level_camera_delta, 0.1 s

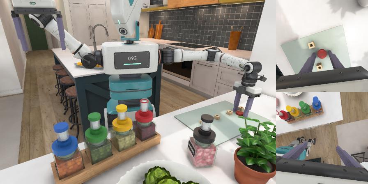R -368 91 669, 0 100 0, -98 0 -18, 128. L 585 475 827, -1 100 0, 31 0 -95, 57. Base. Camera 500, 0 39 92, 100 0 0

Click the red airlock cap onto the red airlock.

R500500500 L500503500500500500500 B500500500
